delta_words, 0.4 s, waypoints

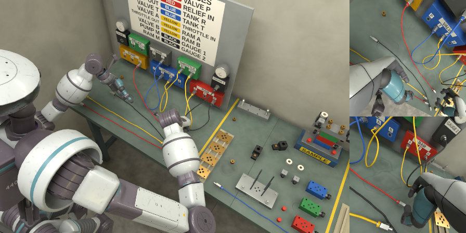R 41 1214 774, -10 99 -11, 71 15 69, 15, tips 24 32 132, 26 81 134, 8 54 92. L -217 1101 920, 66 40 -63, 5 -86 -50, 16, tips 21 -33 154, 23 -83 154, 9 -54 93. Base. Camera 2067, 1 80 59, 100 -2 0

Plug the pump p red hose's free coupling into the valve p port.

R right 2 down 54 near 2 cw 1 tipleft 1 open 1t500500501i500502501m500500501 L right 0 tipaway 0 close 1t500500500i500500500m500500500 B500500500
